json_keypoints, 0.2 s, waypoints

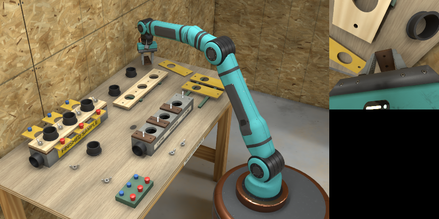R 882 -360 55, 1 1 -100, 78 62 1, 45. Base. Camera -120 1549 1157, 35 -75 -56, -91 -42 -1
{"arm": {"points": [881.1, -361.1, 174.7, 856.4, -380.8, 54.4, 907.2, -340.1, 55.0]}, "base": [0.0, 0.0, 0.000]}

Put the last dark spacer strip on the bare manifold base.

{"arm": {"points": [840.8, -329.8, 221.2, 821.4, -348.0, 101.0, 861.3, -310.0, 101.4]}, "base": [0.0, -0.2, 0.000]}
